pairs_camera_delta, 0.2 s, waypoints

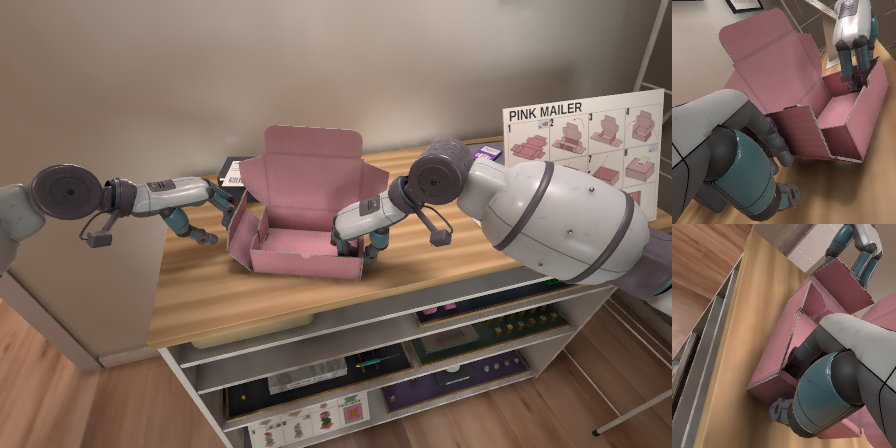R 47 64 665, 2 61 79, -99 -7 8, 3, tips 22 45 153, 31 68 154, 7 69 154. L -238 13 665, 31 57 76, -72 66 -20, 21, tips 21 -37 153, 29 -79 154, 5 -79 155. Base. Head 0 41. Camera 513, 0 -76 -65

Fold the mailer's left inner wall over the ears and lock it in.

R: position x=+0 y=+0 z=+1 rotation rx=-0.1 ry=+0.0 rz=+0.0 grip=-3 thumb thumb_x=+3 thumb_y=+30 thumb_z=-12 index index_x=-2 index_y=-19 index_z=-8 middle middle_x=+0 middle_y=-10 middle_z=-5 | L: position x=+8 y=-3 z=-3 rotation rx=+2.5 ry=+9.1 rz=+3.9 grip=+7 thumb thumb_x=+0 thumb_y=+3 thumb_z=+0 index index_x=+1 index_y=-7 index_z=+1 middle middle_x=+0 middle_y=-3 middle_z=+0 | base forward=+0 left=+0 turn_left=+0.0
